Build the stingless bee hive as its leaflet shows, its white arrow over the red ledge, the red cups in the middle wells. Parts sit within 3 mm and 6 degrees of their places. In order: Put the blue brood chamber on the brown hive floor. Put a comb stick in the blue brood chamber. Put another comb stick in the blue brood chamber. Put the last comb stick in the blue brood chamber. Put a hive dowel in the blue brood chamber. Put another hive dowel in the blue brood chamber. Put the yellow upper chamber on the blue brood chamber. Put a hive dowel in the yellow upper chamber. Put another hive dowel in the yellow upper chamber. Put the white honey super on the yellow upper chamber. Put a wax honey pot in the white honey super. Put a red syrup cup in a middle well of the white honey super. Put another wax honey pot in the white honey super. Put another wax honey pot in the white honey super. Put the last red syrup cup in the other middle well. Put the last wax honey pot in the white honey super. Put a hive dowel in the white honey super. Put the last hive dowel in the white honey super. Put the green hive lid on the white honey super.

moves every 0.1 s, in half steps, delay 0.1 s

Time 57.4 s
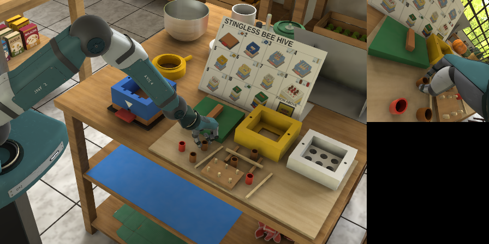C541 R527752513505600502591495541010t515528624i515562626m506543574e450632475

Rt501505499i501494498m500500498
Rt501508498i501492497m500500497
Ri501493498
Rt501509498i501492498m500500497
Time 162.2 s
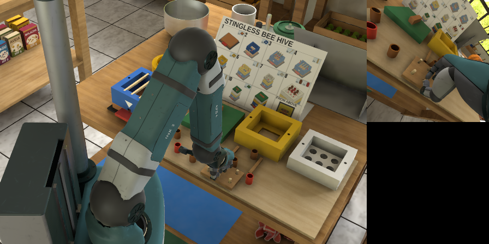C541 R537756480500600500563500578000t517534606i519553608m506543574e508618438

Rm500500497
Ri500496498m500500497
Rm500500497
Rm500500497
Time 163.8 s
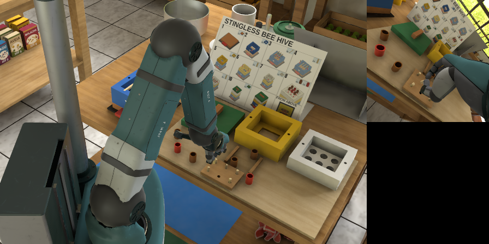C541 R530742490501600500554500584000t518535606i519554608m507545564e496609433

R430476590500476500500
R427476591502476501500
R425476590502476501500
R425478590500478500500
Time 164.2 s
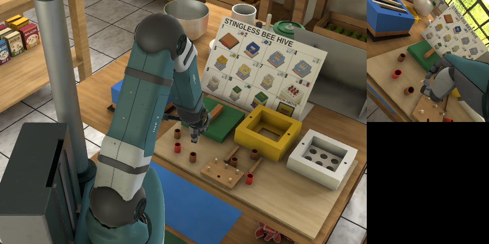C541 R516737507500600500539500592000t518535606i519554608m507545564e489610437

R425478590500478500500
R425478590502480501500
R427476591502482501500
R427476591500482500500
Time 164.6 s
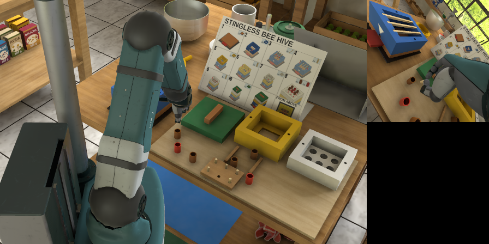C541 R502733526501600500524500597000t518535606i519554608m507545564e483612443

R427476591500482500500
R426480589502484501500
R427482587502486501500
R428486589502486501500
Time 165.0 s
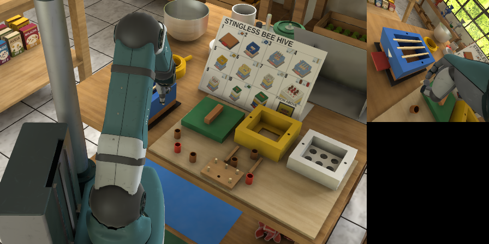C541 R487728544501600499512500599000t518535606i519554608m507545564e478618451

R428492589502486501500
R428498589502486501500
R428500589502488501500
R433500583502490501500
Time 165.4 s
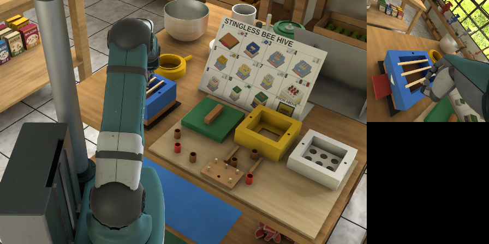C541 R473727563501600499502501600000t518535606i519554608m507545564e473628461

R439502575502490501500
R449504564502492501500
R458508551502494501500
R471514537502496501500
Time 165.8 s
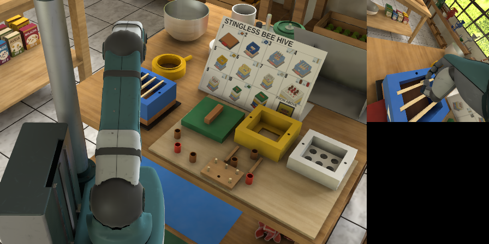C541 R461727578500600499496501600000t518535606i519554608m507545564e468641469

R482518523
R490516511
hold
hold
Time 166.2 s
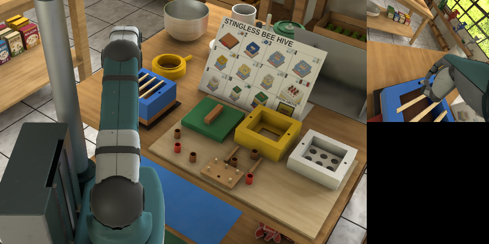C541 R458731582500600499495501600000t518535606i519554608m507545564e467646471

hold
hold
hold
R501502498497502501500
R504504497496504503500
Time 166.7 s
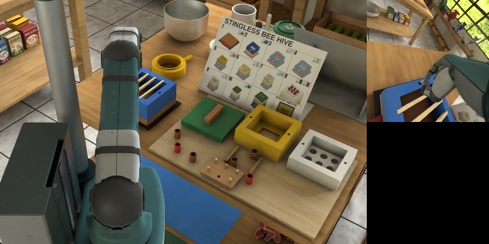C541 R458731582500600499495501600000t518535606i519554608m507545564e467646471

R503508499496504503500
R503510499
R500510500
R500508500
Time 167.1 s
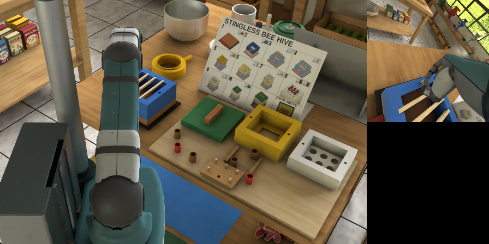C541 R458733582499600498497502600000t518535606i519554608m507545564e468647472

R500508500
R500510500
R500510500
R500508500
